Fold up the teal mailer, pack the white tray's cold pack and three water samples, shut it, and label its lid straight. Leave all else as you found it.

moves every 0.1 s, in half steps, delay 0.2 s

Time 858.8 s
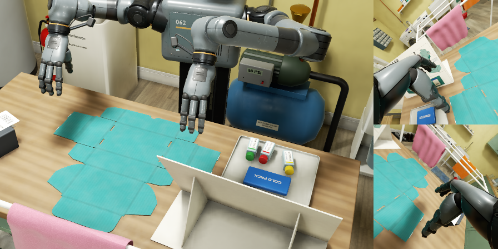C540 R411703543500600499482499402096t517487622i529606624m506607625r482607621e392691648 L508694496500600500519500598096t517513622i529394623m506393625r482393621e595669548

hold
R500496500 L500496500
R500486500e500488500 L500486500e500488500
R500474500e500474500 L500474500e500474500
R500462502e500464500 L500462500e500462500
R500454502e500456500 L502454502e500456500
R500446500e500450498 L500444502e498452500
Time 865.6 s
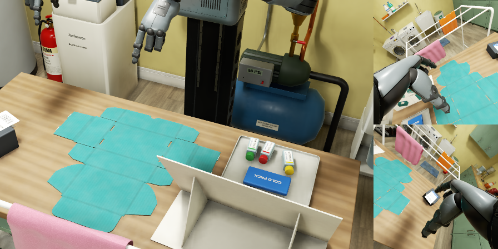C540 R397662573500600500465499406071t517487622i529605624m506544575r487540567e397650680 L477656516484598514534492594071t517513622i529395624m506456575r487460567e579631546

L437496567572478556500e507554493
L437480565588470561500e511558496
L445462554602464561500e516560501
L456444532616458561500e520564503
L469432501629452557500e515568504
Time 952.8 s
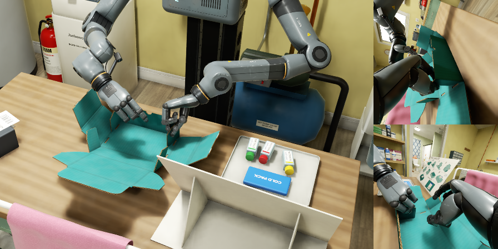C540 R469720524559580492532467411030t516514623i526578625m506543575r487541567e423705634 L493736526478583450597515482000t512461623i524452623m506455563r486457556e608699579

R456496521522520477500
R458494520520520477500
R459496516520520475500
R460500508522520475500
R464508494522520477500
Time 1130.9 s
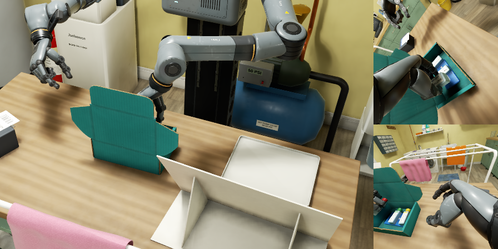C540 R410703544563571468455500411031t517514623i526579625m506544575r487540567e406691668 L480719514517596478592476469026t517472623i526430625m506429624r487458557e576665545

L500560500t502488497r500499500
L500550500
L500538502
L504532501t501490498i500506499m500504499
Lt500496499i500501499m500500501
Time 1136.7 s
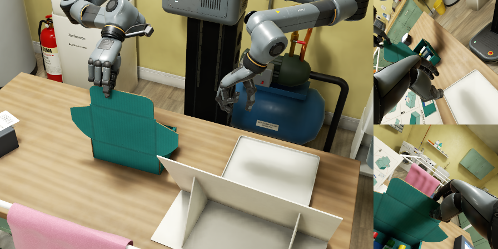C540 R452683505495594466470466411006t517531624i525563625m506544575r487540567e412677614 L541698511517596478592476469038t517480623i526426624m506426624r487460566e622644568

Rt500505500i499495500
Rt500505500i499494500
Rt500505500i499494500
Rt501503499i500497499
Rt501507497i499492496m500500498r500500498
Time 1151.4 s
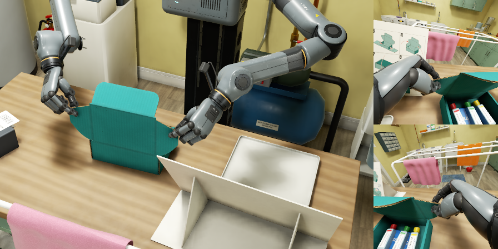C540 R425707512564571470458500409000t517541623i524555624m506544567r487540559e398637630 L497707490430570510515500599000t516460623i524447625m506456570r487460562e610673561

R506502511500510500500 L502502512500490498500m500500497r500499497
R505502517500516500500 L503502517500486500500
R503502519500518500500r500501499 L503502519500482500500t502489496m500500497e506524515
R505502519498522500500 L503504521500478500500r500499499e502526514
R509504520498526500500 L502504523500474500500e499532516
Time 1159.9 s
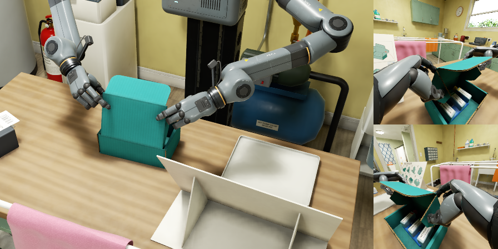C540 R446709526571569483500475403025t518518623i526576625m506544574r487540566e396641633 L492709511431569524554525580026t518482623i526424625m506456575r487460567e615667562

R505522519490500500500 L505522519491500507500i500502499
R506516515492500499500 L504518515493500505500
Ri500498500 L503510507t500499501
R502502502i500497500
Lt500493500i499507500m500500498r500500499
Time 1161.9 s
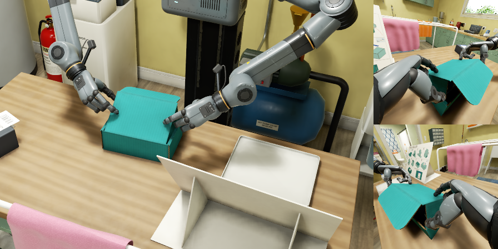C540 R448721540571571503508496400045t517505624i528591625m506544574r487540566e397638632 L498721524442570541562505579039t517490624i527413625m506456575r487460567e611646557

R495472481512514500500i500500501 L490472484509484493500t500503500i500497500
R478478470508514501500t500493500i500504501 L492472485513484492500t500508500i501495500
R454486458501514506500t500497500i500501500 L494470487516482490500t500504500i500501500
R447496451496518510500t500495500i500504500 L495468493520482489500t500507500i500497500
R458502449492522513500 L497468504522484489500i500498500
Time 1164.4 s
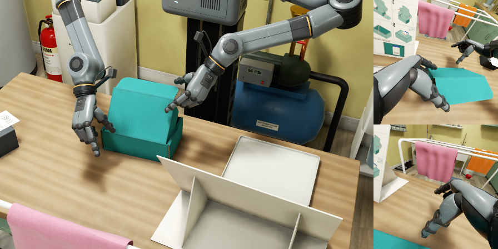C540 R448723496543588480466495406069t517487622i529601625m506544574r487540566e408647609 L496705532433568531513469594067t517511623i529399625m506456575r487460567e618648563

R591532474502500502500 L497504495502500500500t500495501i500503501
R588534480 L495502493t500497500i500501500
R570526491 L497502491502500500500t500498500i500504500
R546516505e516518490 L498504489502500500500t500496501i500504501m500500499r500500499
R524506516 L497510493494500501500t500497500i500501500m500501500r500499500
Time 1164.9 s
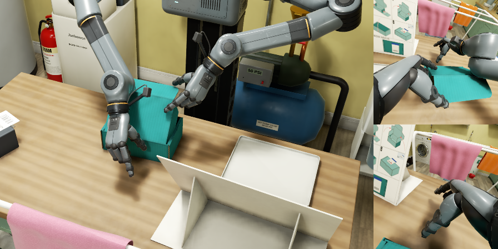C540 R471731487540590484467498405069t517487622i529601625m506544574r487540566e423654595 L495707532433567532513468594061t517505624i528401625m506456575r487460567e617649562

R513502522 L498516498479500503500t499499500m500501500r500499500
R505500519 L498518498473500504500t500496500i500504500m500500499r500500499
L500520498471500503500t500498500i500500499m500499500r500501500e507538509
L500520498471500503500t500496500i500503500e503538509
L500520500471500505500t500496500i500503500m500500501r500500501
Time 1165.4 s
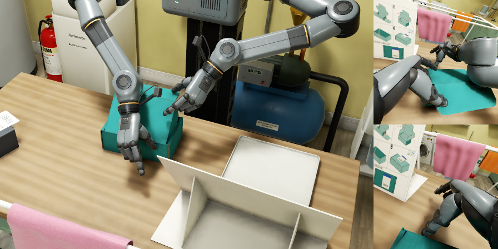C540 R476732491540590483467497406068t517487622i529601625m506544574r487540566e424657595 L495710530432570522514482597054t517501624i528405626m506457574r487459566e618655563

L498520498473500506500t499496500i500504500
R500500500 L498518498475500504500t499501500i500504500
L499514496479500503500i499508500
L499510494486500502500t499496500i500501500m500500499r500500499
L499510494486500502500t499490500i500503500m500500497r500500498
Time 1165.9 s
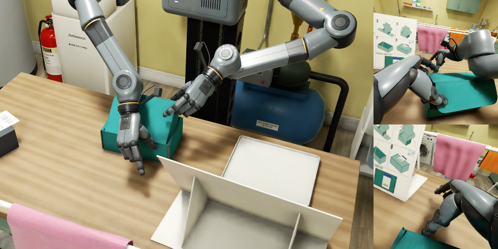C540 R476732491540590483467497406068t517488622i529601625m506544574r487540566e424657596 L495715529429570505514507599052t518501624i528410625m506456575r487460567e619666566

Rt499499500 L499510494486498502500t499490501r500500497
L499508492485498504500t499490501i500503500m500500497r500500497
Rt499498499 L499508492483500503500m500500497r500500497
Rt499497499 L499510494482500501500m500500497r500500497e497524508
L499510494481498503500m500500497r500499498e497524508
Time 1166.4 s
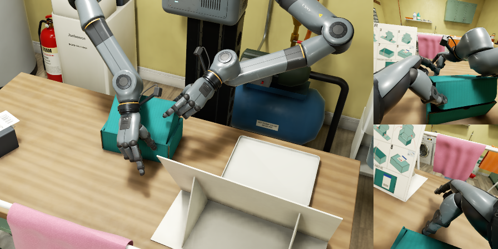C540 R476732491540590483467497406067t517489622i529601625m506544574r487540566e424657595 L494716528428569495514521597045t518497624i527414625m506456572r487460564e619672568

L499508494486500502500e497520508
Rt500496499
hold
hold
Rt500495498 Lm500500501
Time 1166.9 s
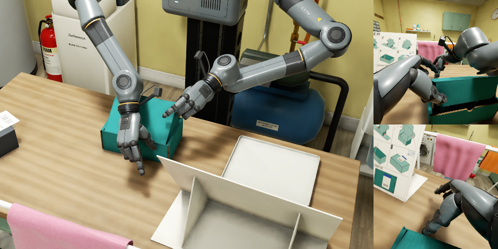C540 R476732491540590483467497406067t517489622i529601625m506544574r487540566e424657595 L494717527427567488514532594043t518495624i527415625m506456568r487459561e619677570

hold
Rt500495498
Rt500494498
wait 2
Rt499494498
hold
Rt499494498
Rt499494498
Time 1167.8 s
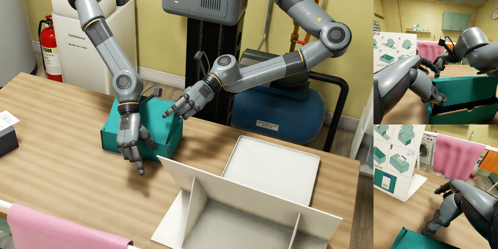C540 R476732491540590483467497406068t517488622i529601625m506544574r487540566e424657595 L494717527427567488514532594043t518495624i527415625m506456569r487459561e619677570

Rt499493498
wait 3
Rt499493497 L501502496
Rt499492497
hold
hold
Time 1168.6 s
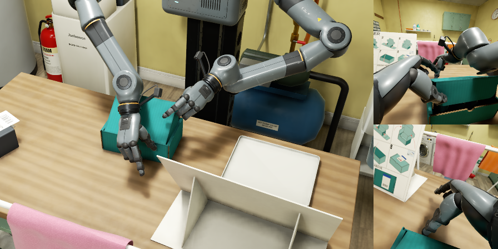C540 R476733491540590483467497406068t517488622i529601625m506544574r487540566e424657595 L494717527427567488514532594043t519495624i527415625m506456569r487459561e619677570

L502512498489500502500m500500499
L504520503481502503500r500500499
L505524505484502501500
L505522507492502501500t499493500i500503500
L503516507506500499500
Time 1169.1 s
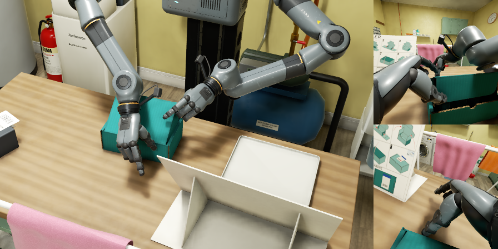C540 R476732491540590483467497406069t517487622i529601625m506544574r487540566e424657595 L494720527426565484514539591043t518494624i527415625m506456568r487459561e619680573

L503510507523500498500i500503500
L505508509529500495500t499495499i500504499
L505508509529500495500i500505500r500500501e501464480
L503508505519500495500
Lt501497500
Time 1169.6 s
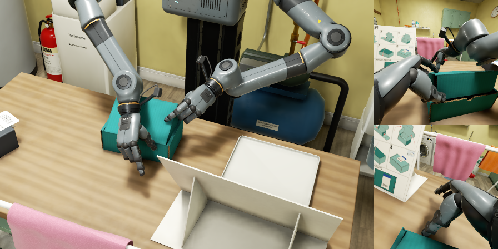C540 R476732491540590483467497406069t517486622i529601625m506544574r487540566e424657595 L495723530427568493516526595038t517490624i527415625m506456568r487459560e620680573

hold
hold
Lm500500501
L500502500508498499500t501496500
L501502504523496498500
Rt499494498 L503504509533496495500
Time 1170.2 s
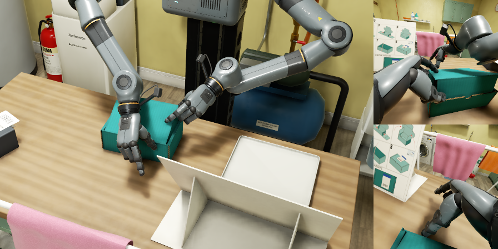C540 R476732491540590483467497406070t517486622i529601625m506544574r487540566e424657595 L496724530428569497516521596039t517490624i527415625m506456568r487459561e620676571

L502504511533498493500
Rt499497499 L504504511532500493500t499494500i499508500m500500499
Rt500498499 L503502509531500495500t499493499i499509499r500500499
Rt500501500 L503506509531500495500t499492499i499510499m500500498r500500498
Rt500501500 L501510506531500495500t500491499i499511499m500500498r500499498
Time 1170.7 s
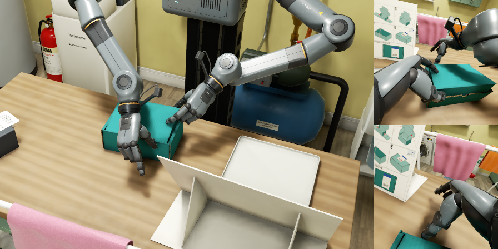C540 R477733491540590483467497406074t516482620i529601625m506544574r487540566e424657596 L496724533430570514515495599035t518487624i527416625m506456569r487459561e619668567

Rt500502501 L499510504531500495500t500504500i500499500m500500506r500500506e485462477
Rt500503502 L499512504532500493500t500507501m500500506r500502507
Rt500503502 L502510502523500494500i501494501m500500506r500501506
L500504500511500498500m500500503
hold
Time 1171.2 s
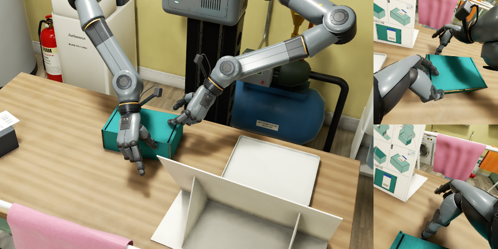C540 R477732491540590483467497406071t517485621i529601625m506544574r487540566e424657595 L497726535433566534514467593028t517484623i526423625m506456572r487459565e616659562

L500504500i500496500
L500500500500500500500
hold
hold
Li500497500
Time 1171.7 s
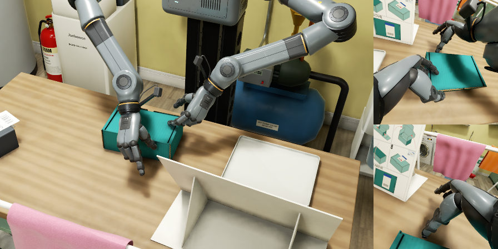C540 R476732491540590483467497406069t517487621i529601625m506544574r487540566e424657596 L497726535434565537514463592032t517487624i526421625m506456575r487459567e615658561

hold
hold
R498500502 L498502500502500498500
R497500504498500500500 L498504500
hold
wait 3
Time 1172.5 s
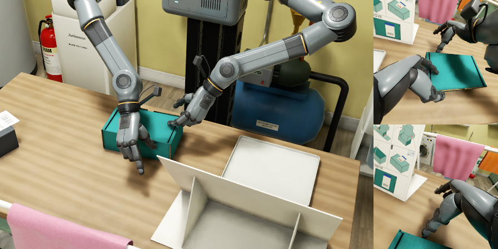C540 R476732492540590482467496406069t517487621i529601625m506544574r487540566e423658596 L497726535434565537513462592032t517487624i526421625m506456575r487459567e615657561

hold
Li500497501
hold
hold
hold
hold
Li500496500
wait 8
L500506502i500496500
R494496499t500503501i500502499 L500508502
R469474503499502494500
R440454511498502488500t500505502i500499500
R421452528496502485500t500506502 L500502500
R416462545496502485500t500509502i500496501m500500498r500500498e435472565 L502496500i500495500
R417468554496504485500t500501500i500501499m500500501r500500501 L504488499502500498500
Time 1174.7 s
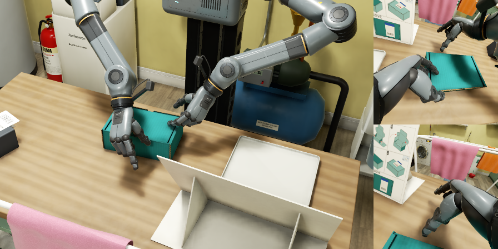C540 R470727493544588481466497406065t517490623i528599626m506544574r487540566e418655600 L497726535434565537514462592032t517487624i526421625m506456575r487459567e615658561

R420468558496502485500t500502501i500500499m500500499r500499500 L507482497t500497500i500502500
R426474569496502485500t500499499i501506498m500500501r500500501 L517470497t500496500
R433474578496502485500t500503499i500504498 L527458494t500498500i500502500
R438478585496502485500t500502499i500504498m500500501 L533452493t500496500i500505500
R442478586496502485500t500503499i500500498 L532456493i500505500
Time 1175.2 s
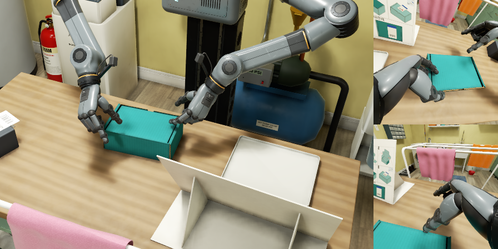C540 R448717507555580476463498407056t517496624i528593627m506544574r487540566e401649621 L499722535434565538513461591031t517485624i527420625m506456575r487459567e617653562

R444482586498502486500t500505500i500497498 L519474495
R447484579498502488500i500496498 L507492497t500497500i500503500
R466490549t500506501i501503500 Lt500492499i499508499m500500498r500500498
R489498517501500496500t500509501i500497501m500500498r500500498 Lt500500499i500501500m500499500r500501500
Rt500502500i500497500m500501500r500500501 Lt500502500r500500501
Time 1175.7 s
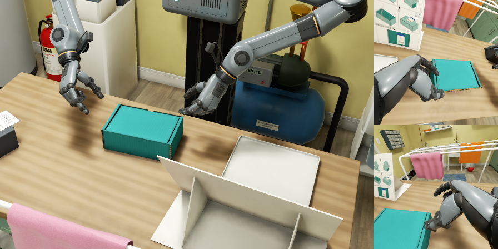C540 R433711530563572472460499408049t517502624i528590625m506544575r487540566e393645647 L505714533434565538513461591024t517481624i526425625m506456575r487459567e621644566

Rt500504500i499491500m500500499r500500499 Lm500500501r500500501
Rt500507499i499490499m500500497r500500497
R500500502t500496499i500502499m500500501r500500501
Rr500500502 L498498502
R500500502t500492500 L500498502
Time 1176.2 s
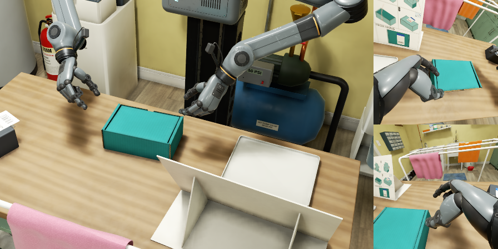C540 R432711532565571472460500408038t517509624i527584626m506544573r487540565e393644649 L505714533434565538513461591023t517481624i526426625m506456575r487460567e621644566

Ri500503500m500500501
hold
hold
hold
R480500509496510512500t500501500i500498500 L495502481491500491500t500497500i500502500
R459498516493520521500t500506500i500494500m500500498r500500499 L490504462480498483500t500493499i499506499m500500498r500500499
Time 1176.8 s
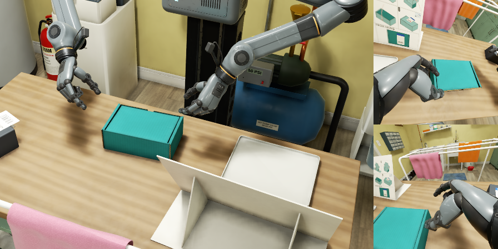C540 R432711532565571472460500408048t517503624i527590625m506544575r487540567e393644649 L505714533434565538514461591023t517481624i526426625m506456575r487460567e621644566

R448498520492526527500t500504500i500496500m500499500r500500499 L487504457477496480500t500495500i500505500m500500501r500501500
R450494520492526527500t500504500i500495500m500499500r500499500 L487504457477496478500t500496499i500503499m500501500r500500499
R452494519492524527500t500503500i500496500m500500501r500500501 L489504456477496478500t500500501i500501500m500500501r500500501
R455494517492524527500t500503500i500495500 L489506456475496478500t500497500i500504500
R455496517494524525500t500503500i500496500 L489506456475496478500i500503501
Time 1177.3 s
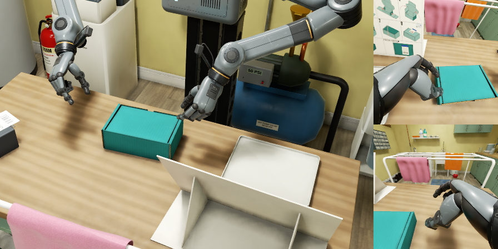C540 R421710536545579459446487417041t517507624i527585625m506543575r487540566e393650660 L503715524444579525507474596015t517475623i525431625m506456575r487460566e616647561

R454496519494524525500t500503500i500495500e500496512 L488506460479496480500t500495500i500504500
R454496519492526527500t500503500 L492504476486498488500t500498500i500501500
R454496519492526527500t500505500i500495500 Lt500494499i499506498m500500498r500500498
R456496519494524527500t500503500i500496500 Lt500501500i500501500m500499500r500500499
R457494517494524527500t500506500i500495500 L502500500t500496499i499504499m500500499
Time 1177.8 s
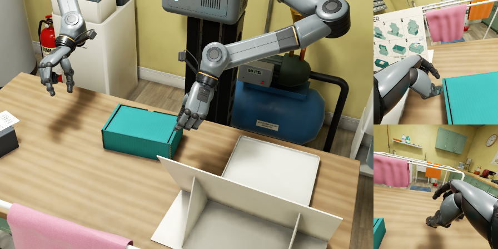C540 R407709540513583446435466432033t517511624i526578625m506544575r487540567e393651665 L500717513459591507501492600009t517471623i525435625m506456575r487460567e607651555

R457498517492524527500t500504500i500496500 Lt500501501i500499501m500500501r500500501
R455500515492524527500t500504500i500495500 Lt500497500i500502500
R455500515494526525500t500504500 Lt500502501i500498501
R455498517494526525500t500504500e500518488
R457498517494524527500t500504500 Lt500502500
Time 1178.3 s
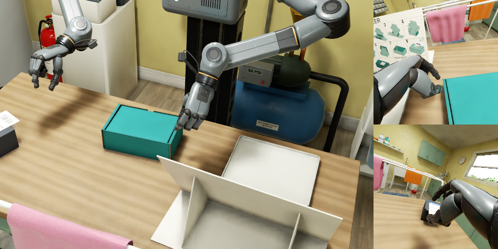C540 R394708545479578441433445451024t517518624i526571625m506544575r487540567e394655666 L501717513459591507501493600006t517469623i525438625m506456575r487460567e607651555

R459498514494522525500t500501500i500498500r500500499
R474500508496514515500t500505499i500494499m500500498r500500498
Rt500501500i500499500m500500499r500500499
R498500502500502502500t499501500i500502500m500500501
R500500500m500500501r500500501
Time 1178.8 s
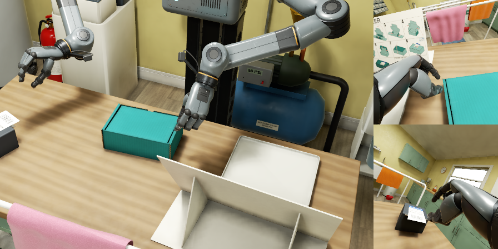C540 R382707549452567444438429468017t517522624i525567625m506544575r487540566e394660663 L501717513459591507501493600008t517470623i525437625m506456575r487460567e607651555

hold
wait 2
L500500500
R500500498
L500502500
hold
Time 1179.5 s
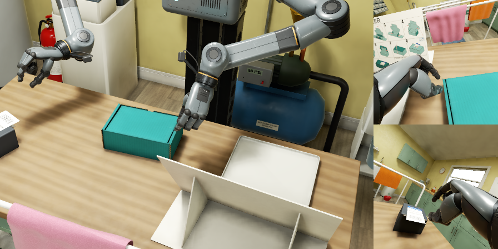C540 R382707549451567444438428468017t516523624i526569625m506544575r487540567e394661663 L501717513459591507501493600008t517470623i525437625m506456575r487460567e607651555

hold
hold
R489536492493500505500
R477574482486498510500
R471594477486498512500
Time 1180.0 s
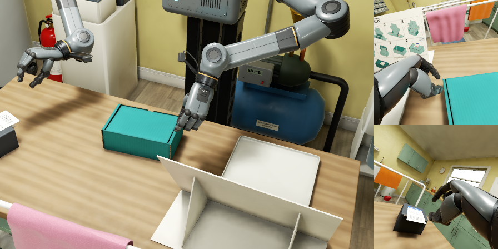C540 R382707548450566444439427469017t516523624i526569625m506544575r487540567e394661662 L501717513459591507501493600008t517470623i525437625m506456575r487460567e607651554

R471588477486498512500e520566463
R475566478488498510500e518548462
R477536476493500507500 L502498500
R478516474
R478508474
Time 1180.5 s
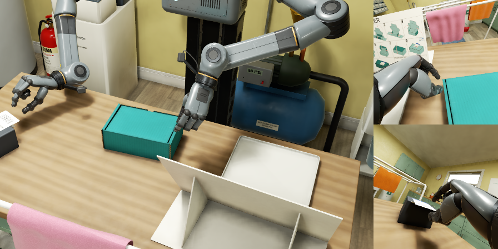C540 R374728542445554436447418477017t516523624i526569625m506544575r487540567e398677654 L500717513459591507501493600008t517470623i525437625m506456575r487460567e607651554

R478504474
R479504478
R488502488
hold
hold
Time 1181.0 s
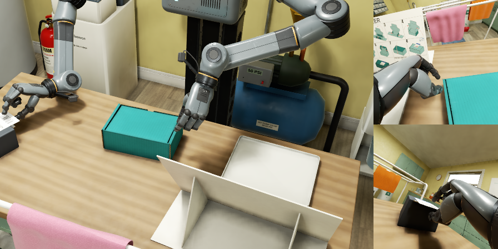C540 R368730535445553436447418478017t516523624i526569625m506544575r487540567e400681648 L501717513459591507501493600008t517470623i525437625m506456575r487460567e607651555

hold
R500500500t501503500i500498500
Rt500506500i499495500
hold
Rt500505500i500495500
Rt500504500i499495500
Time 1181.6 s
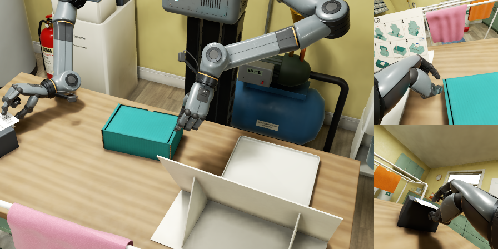C540 R368730535445553436447418478014t517525624i525567625m506544575r487540567e400681648 L501717513459591507501493600008t517470623i525437625m506456575r487460567e607651555

Rt500504500i499495500 L500500500
Rt500504500i499495500
Rt500504500i499495500
Rt500504500i499495500
Rt500504500i499494500
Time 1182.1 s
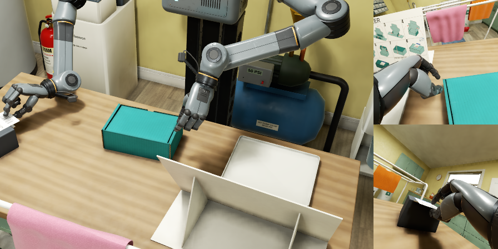C540 R368730535445553436447418478003t517532624i525559625m506544575r487540567e400681647 L501717513459591507501493600008t517470623i525437625m506456575r487460567e607651555

Rt500504500i499494500
Rt500505500
R500500500t500505500i500499499
Rt500503499i500498499
Rt500505498i499492497m500500499r500500499
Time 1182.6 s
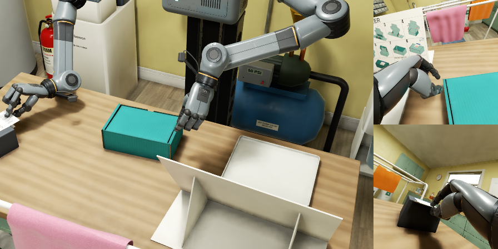C540 R368730535445553436447418478000t517536624i524554626m506544575r487540567e400681648 L501717513459591507501493600008t517470623i525437625m506456575r487460567e607651555

Rt501507497i499487496m500500497r500500497
Rt502510497i499485495
Rm500500497r500500497
Rt502511496i499488495m500500497r500500497
Rm500500497r500500497
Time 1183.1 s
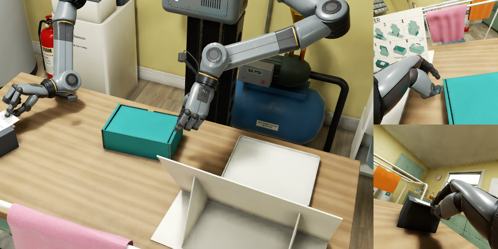C540 R368730535444553436447418478000t516538624i524552625m506544573r487540564e400681647 L501717513459591507501493600008t517470623i525437625m506456575r487460567e607651555

Rm500500497r500500497
R500502500i499490496m500500497r500500497
R500492498m500500497
R498478498m500500497r500501497
R499470496
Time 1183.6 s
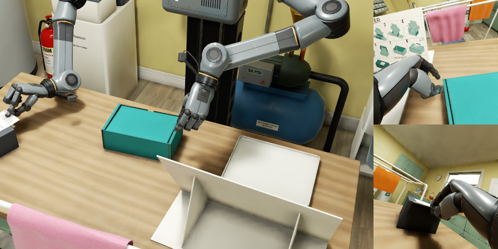C540 R368729535444553436447418478000t516537623i524550625m506544568r487540560e400681647 L501717513459591507501493600008t517470623i525437625m506456575r487460567e607651555

R499466496i500493497m500501498
R499458496t502507498i500497499m500501498r500501499e489474504
R498452498t502505499i500499500m500501500r500501500
R498450498m500500501r500500502
R498446498i500499500m500499502
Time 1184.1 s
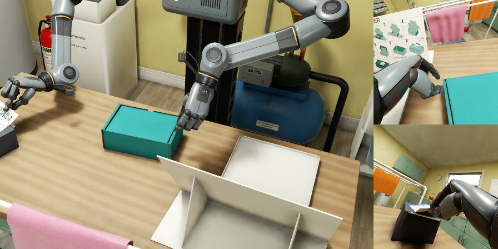C540 R368721534445553436447418478000t515538623i523547624m506545564r487542557e398677649 L501717513459591507501493600008t517470623i525437625m506456575r487460567e607651554

R498442500i500498499m500499502
R500442500
R500442498e491468509
R504446499498498500500e491468509
R538468504496494497500e494480509
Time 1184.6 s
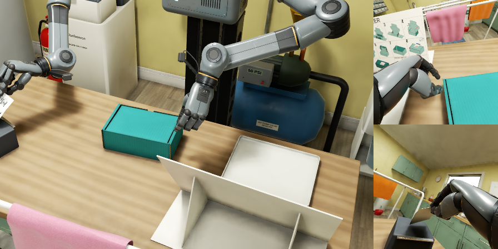C540 R367707534445553436447418478000t516539623i524549624m506544566r487542559e396670652 L501717513459591507501493600008t517470623i525437625m506456575r487460567e607651554

R576488508492490497500
R591498511492490497500t503506498m500500501r500500501
R593500511493490495500t503507498i500497499
R592504509491488494500t503508498i500496499m500500499r500500499
R592508509490488496500t503509497i500495498m500501498r500501498e507524495
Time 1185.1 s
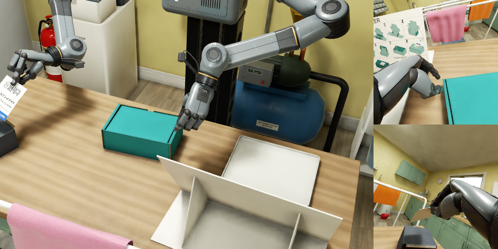C540 R381699535450552430447418478000t516538623i524548624m506544567r487542559e395666655 L501717513459591507501493600008t517470623i525437625m506456575r487460567e607651555

R592510507492488497500t503510497i500493497m500500497e508524489
R594510507493488495500i499491496m500501498r500501498e508526489
R594512507491488494500t502507498i499492497e510532487
R592512507491488494500t503507498e515538484
R590512506492488497500t503506498i500493497m500500499e517538482
